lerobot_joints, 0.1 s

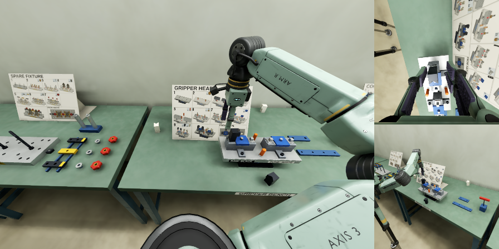R joints 78 112 -69 103 -63 104 -50, 635 -152 220, 0 0 -100, 99 -11 0, 44. Torso joints 619. Base. Head 1 41. Camera 240 2 537, 76 2 -65, 2 -100 0
{"j1.pos": 77.6, "j2.pos": 112.1, "j3.pos": -69.0, "j4.pos": 103.4, "j5.pos": -62.9, "j6.pos": 103.8, "j7.pos": -50.4, "grip.pos": 36, "t1.pos": 619.3, "forward.pos": 0.0, "left.pos": 0.0, "turn_left.pos": 0.0, "pan.pos": 1.4, "tilt.pos": 40.9}

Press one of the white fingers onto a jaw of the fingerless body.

{"j1.pos": 71.8, "j2.pos": 115.2, "j3.pos": -71.5, "j4.pos": 102.1, "j5.pos": -60.9, "j6.pos": 101.2, "j7.pos": -37.3, "grip.pos": 36, "t1.pos": 619.3, "forward.pos": 0.1, "left.pos": 0.2, "turn_left.pos": 0.0, "pan.pos": 1.5, "tilt.pos": 40.9}
